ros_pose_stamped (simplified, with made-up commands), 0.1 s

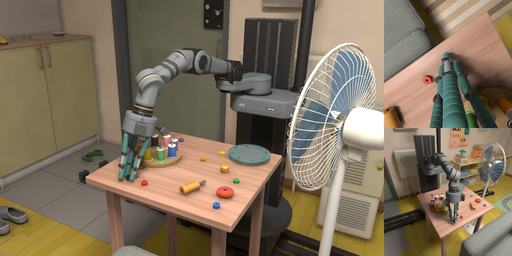R 797 -159 21, 32 -12 -94, 13 -98 17, 25. Base. Camera 1534 492 550, -81 -46 -36, -49 87 0
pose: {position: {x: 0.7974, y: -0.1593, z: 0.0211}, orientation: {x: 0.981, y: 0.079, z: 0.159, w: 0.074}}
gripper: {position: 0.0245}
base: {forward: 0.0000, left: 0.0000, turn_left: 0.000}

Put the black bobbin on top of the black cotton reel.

pose: {position: {x: 0.7969, y: -0.1596, z: 0.0261}, orientation: {x: 0.981, y: 0.079, z: 0.159, w: 0.074}}
gripper: {position: 0.0199}
